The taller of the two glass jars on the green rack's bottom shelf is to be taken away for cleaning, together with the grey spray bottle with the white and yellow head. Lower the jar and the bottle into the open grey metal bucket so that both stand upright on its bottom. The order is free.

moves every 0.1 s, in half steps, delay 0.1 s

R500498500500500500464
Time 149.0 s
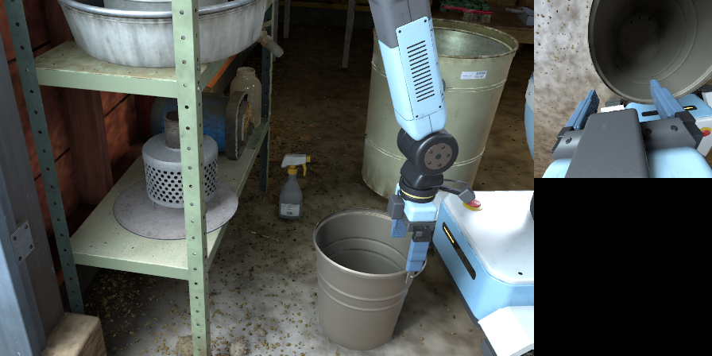C530 R574655457500600500493500600094e544489452

R495494512501502502500
R486488529501504506500
R473480554503506510500
R463474574503508514500
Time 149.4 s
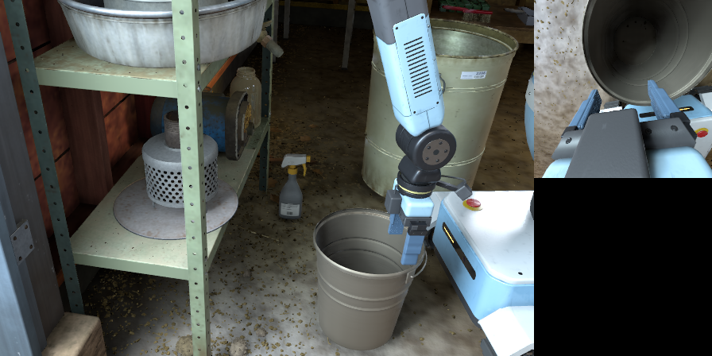C530 R572654459498600500494499600085e544488454

R455470589503510516500
R452468597504512518500
R450466598505512520500
R449466599505512520500
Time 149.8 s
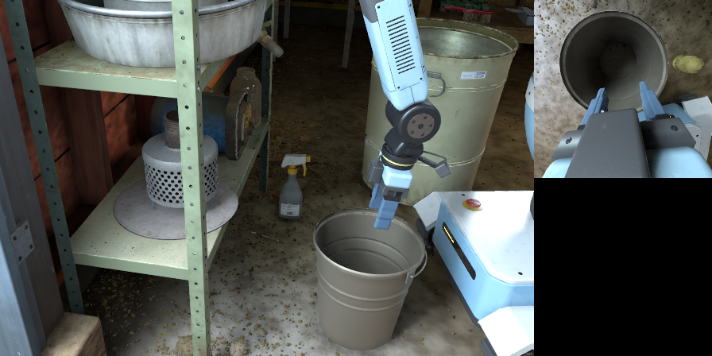C530 R562648480485599504503496600058e539484467

R449466601505512520500
R449466601505512520500
R449464601503512521500
R449464601503512521500
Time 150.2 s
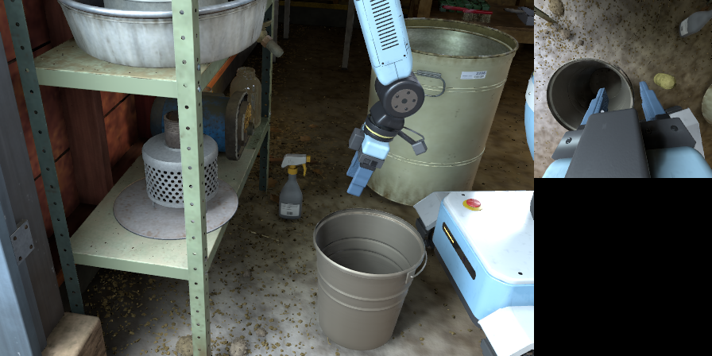C530 R552642498474596509511494599058e536479481

R451466600505512520500
R451466600505512520500
R451464600504512518500
R452464602504512518500
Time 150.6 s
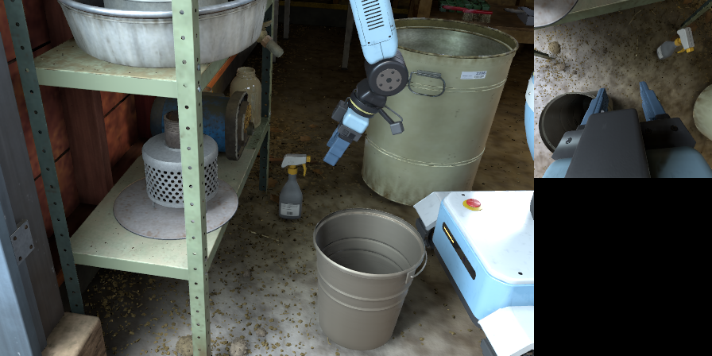C530 R542635519461591514520494598058e535475497

R449464601505512520500
R449464601505512520500
R449464601505512520500
R453464599505512520500e509488558
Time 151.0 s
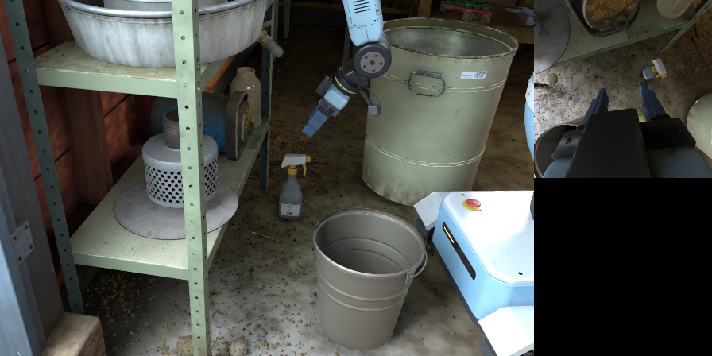C530 R531628541451585521530494595058e535471512

R451464600503512521500e510490556
R452462602503512521500
R452462602505512520500
R452462602504512518500
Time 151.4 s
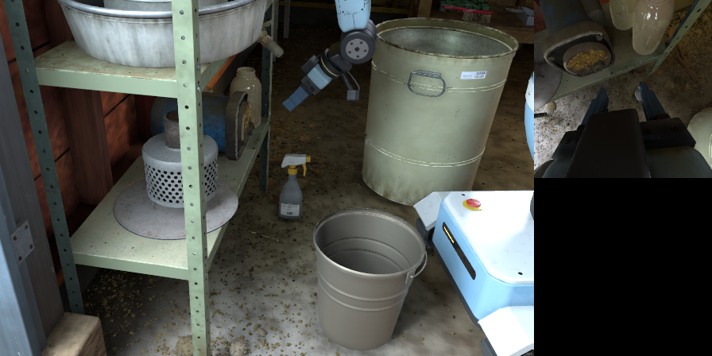C530 R520621562442576528539496592058e538468524

R454464596504512518500
R458468587504512518500
R467474570503508514500
R478480551503506510500
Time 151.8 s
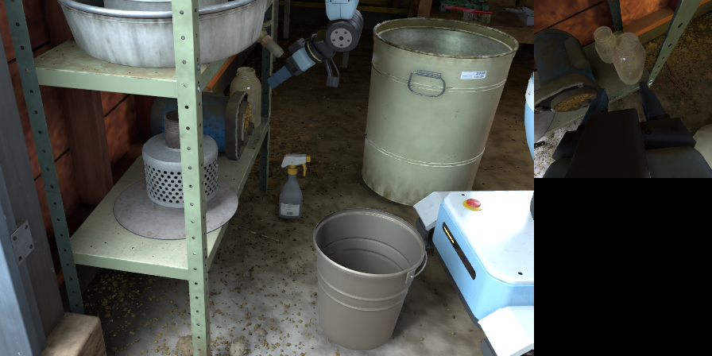C530 R510613584434566536548499588058e541466536

R487486529
hold
R501496502501500502500
hold
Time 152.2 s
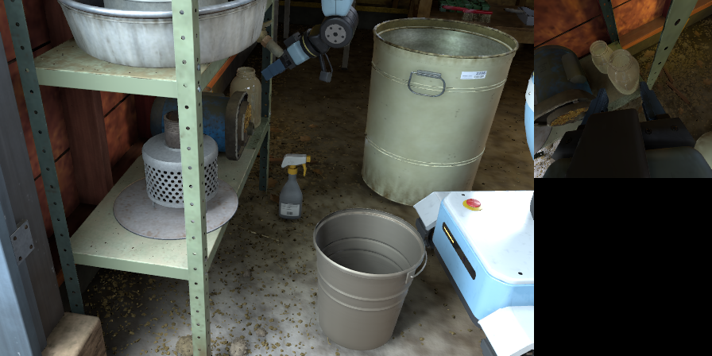C530 R507611590433564538550500587058e542466539

hold
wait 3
R501494502
hold
hold
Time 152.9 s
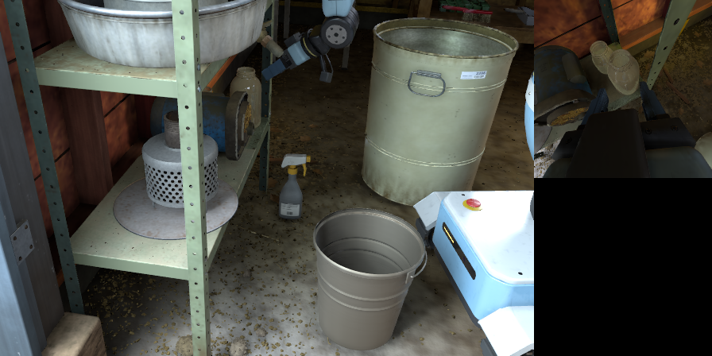C530 R507611590433563538550500587058e542466539

hold
R486500507500504500500
R470502517500506500500
R458504523499506498500
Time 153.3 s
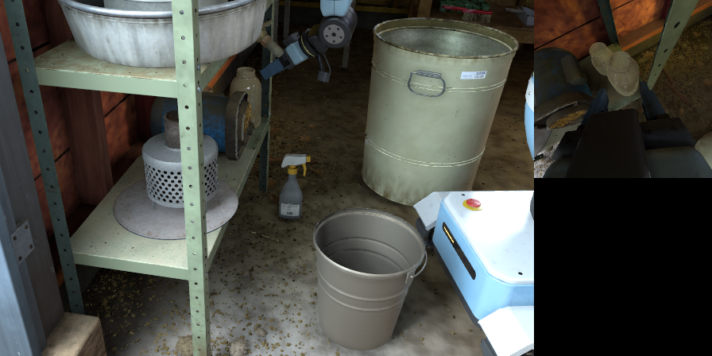C530 R505611591434563539551500586058e542466539

R454506529499506498500
R452504528500504500500
R458504528
R463502525500502500500
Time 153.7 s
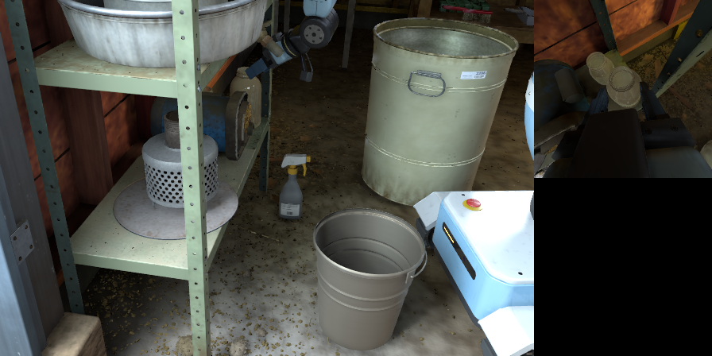C530 R495613597435564541554500584058e542469540

R469502522
R474500515
R481498512
hold
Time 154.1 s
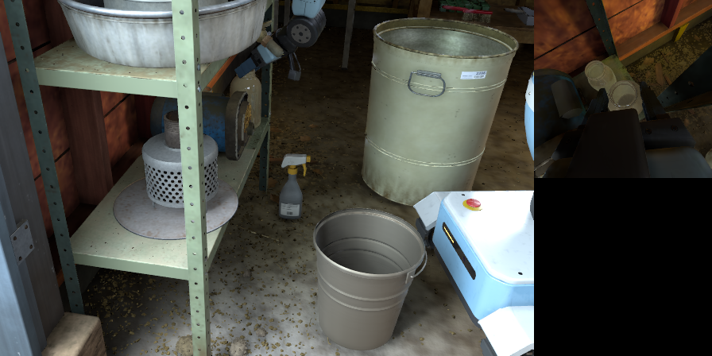C530 R490614601436564542554500584058e543472542

hold
R500498500
R500498500500500500460
R500496500500500500460
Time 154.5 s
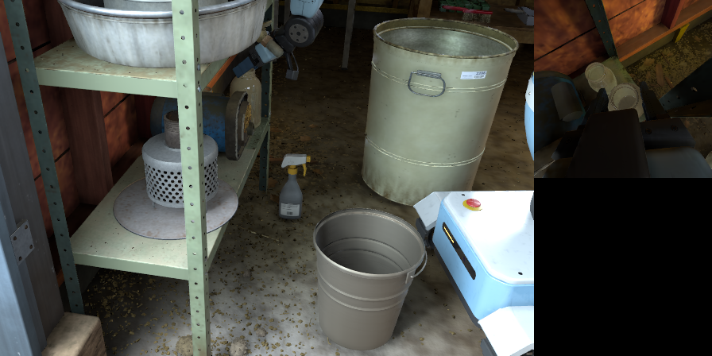C530 R488614601436564542554500584058e543472542

R502496499500500500460
R500496500500500500460
R503498501500500500490
R503498501500500500490
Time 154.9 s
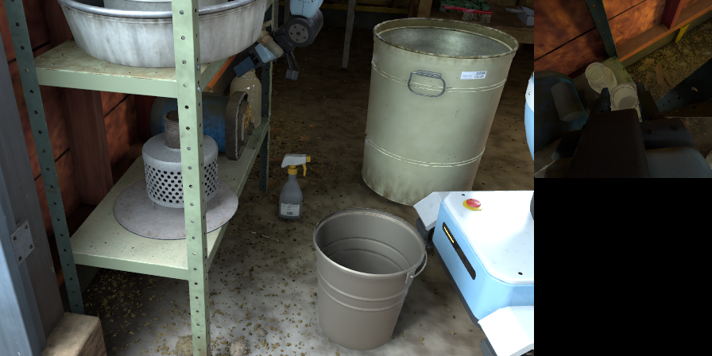C530 R488614601436564542554500584048e543472542

R501498502500500500490
hold
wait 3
R508486489
R519476475
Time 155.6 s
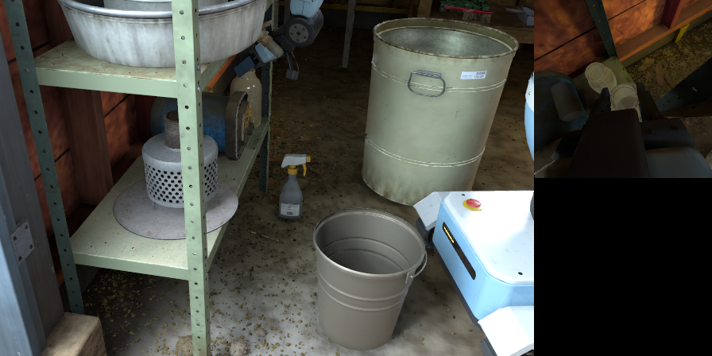C530 R488614601436564542554500584048e543472542

R528472457
R542480446
R560484446
R574488452e493486477
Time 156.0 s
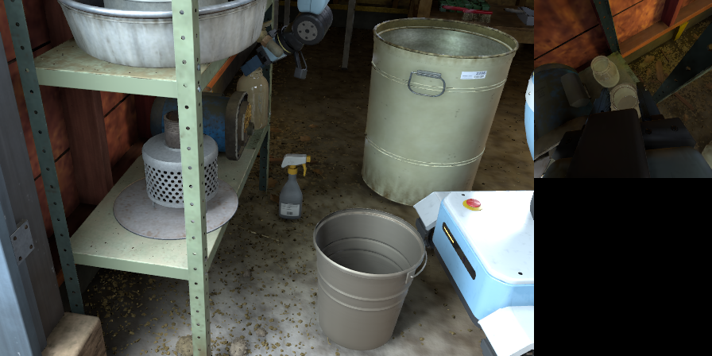C530 R493611595436564542554500584048e541466537

R591494464e496494488
R598496467e499502498
R589500454e496508488
R566508430
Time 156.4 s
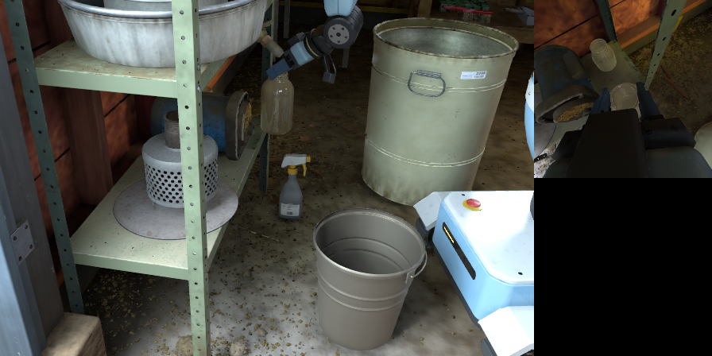C530 R513610585436564542554500584048e540464535

R531516409
R508526403499500503500
R495546409
R495566422
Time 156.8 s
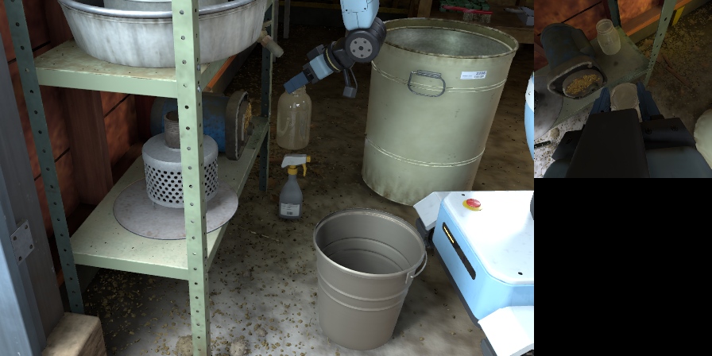C530 R521614567435564542554500584048e538468525

R494582438
R498590450
R499596462
R499600467
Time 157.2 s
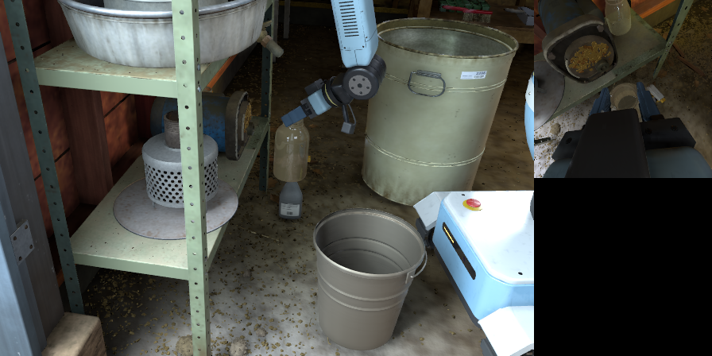C530 R520631554435563542554500584048e537485517

R500600473
R499600476
R498598479
R499592480
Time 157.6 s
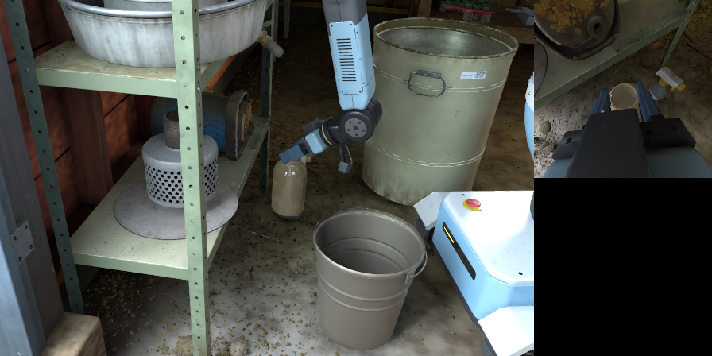C530 R519654548435563542554500584048e541507513

R502584486
R502574490
R500556496
R501536497
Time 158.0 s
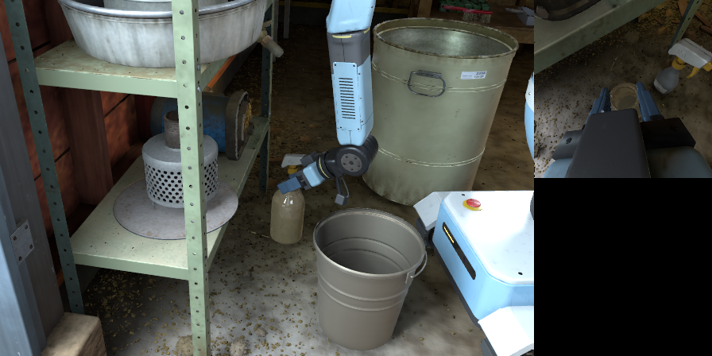C530 R519673545435563542554501584048e548525511

R500514500
hold
hold
R503496501
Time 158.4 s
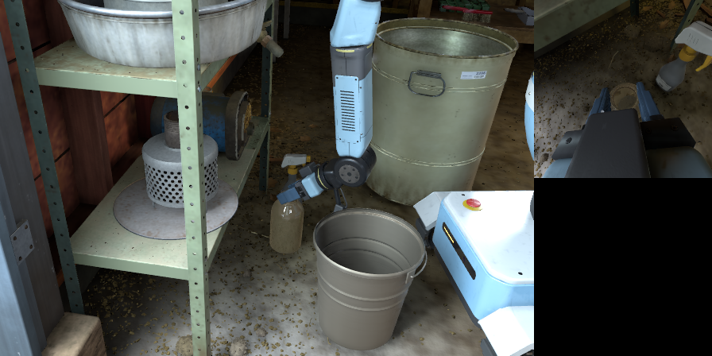C530 R519678545435564542554501584048e551530511

hold
R502500499
R502504499
R500494500
hold
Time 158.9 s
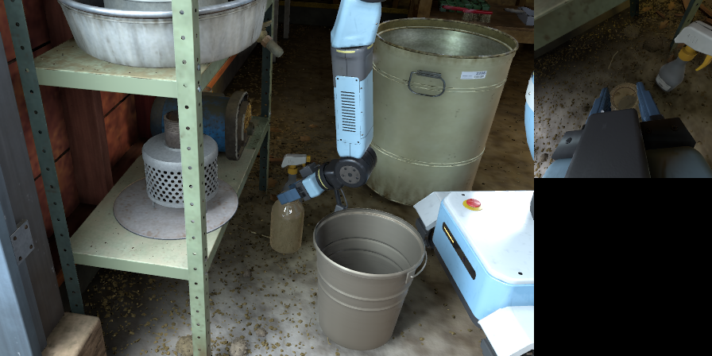C530 R519679544435563542554501584048e551531511

hold
R502496499
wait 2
R500496500500500500515
hold
